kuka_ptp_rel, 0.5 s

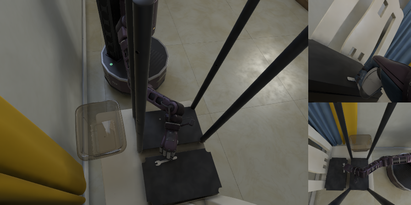R joints 59 41 -15 56 -15 -68 61, 618 -580 501, 31 -42 -85, 24 -83 50, 0, tips 18 37 68, 14 41 105, 5 37 62, -9 34 56, -19 33 50. Torso joints 108. Camera 602 -784 1234, -22 45 -86, 83 55 8

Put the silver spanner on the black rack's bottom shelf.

PTP_REL {A1 6.09, A2 -4.60, A3 -1.22, A4 -6.43, A5 -5.16, A6 -2.89, A7 4.66}
SET_index({index_x 1.0, index_y -2.3, index_z -0.7})
